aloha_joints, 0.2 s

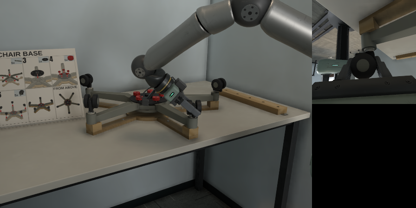R joints -32 58 -22 72 0 99 156, 507 113 107, -62 -44 -64, 58 -82 0, 51. Torso joints 459. Camera 75 974 427, 54 -79 -30, -82 -57 1
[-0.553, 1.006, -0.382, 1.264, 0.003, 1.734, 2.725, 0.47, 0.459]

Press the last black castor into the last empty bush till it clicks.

[-0.556, 0.994, -0.385, 1.276, 0.001, 1.733, 2.723, 0.38, 0.460]
